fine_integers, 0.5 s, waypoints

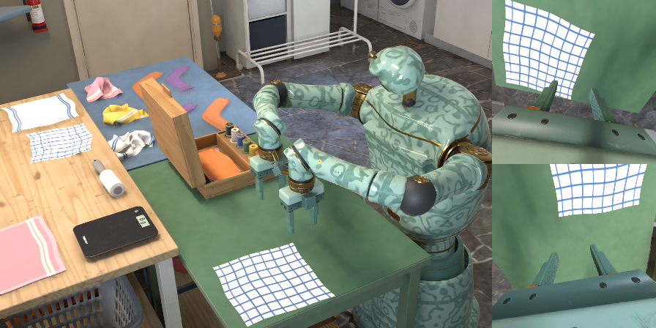R 567 -65 961, 2 0 -100, 100 0 2, 60. L 572 112 961, -1 0 -100, -100 -1 1, 60. Base. Camera 1259 1242 1966, -36 -77 -52, -89 46 -5
56690,-6519,96122,22125,22157,227,5989,57186,11191,96146,22257,-22026,-68,6020,0,0,0

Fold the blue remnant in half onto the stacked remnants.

56690,-6510,96131,22127,22158,235,5989,57191,11216,96144,22259,-22030,-71,6020,76,7736,8
